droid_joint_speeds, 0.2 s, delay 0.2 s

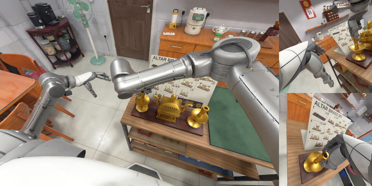R joints 93 9 -89 107 73 -109 160, 503 124 178, 0 0 -100, 72 -70 0, 31, tips 15 26 134, 26 74 136, 7 74 135, -11 45 65. L joints -13 40 19 138 68 -64 3, 469 362 177, 25 -38 -89, -88 30 -38, 104, tips 9 10 133, 25 -112 135, 6 -113 135, -11 -113 131. Torso joints 798. Base. Camera 128 27 651, 60 19 -78, 30 -95 0

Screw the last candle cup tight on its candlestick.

[0.09, 0.54, -0.34, 0.52, -1.05, 1.13, -1.50, 0.70, 0.000, 0.000, 0.000, 0.000, 0.000, 0.000, 0.000, 0.000, 0.000, 0.000, -0.007, 0.008, 0.03, 0.07, 0.05, 0.04, 0.05, -0.04, 0.09, 0.00, 0.000, 0.000, 0.000, 0.000, 0.000, 0.000, 0.000, 0.000, 0.000, 0.000, 0.000, 0.000, -0.042, 0.000, 0.000, 0.00]
